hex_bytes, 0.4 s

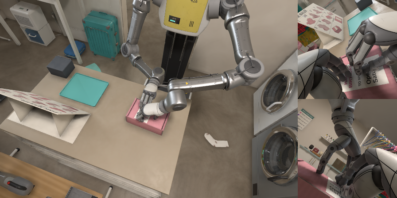R 26 809 466, -29 62 -73, -23 -79 -57, 0, tips 18 45 132, 24 57 134, 6 60 134, -11 62 131. L 42 810 417, -2 100 0, 100 2 -7, 48, tips 13 -19 135, 25 -83 135, 6 -83 135, -11 -84 131. Base. Camera 896, 4 84 55, 100 -5 0

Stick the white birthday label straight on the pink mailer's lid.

8007256E7800800800F117FB7BD81A80682C81180681A80B8008008008008008008008008008E080080080080080080080C804802800800800800800800
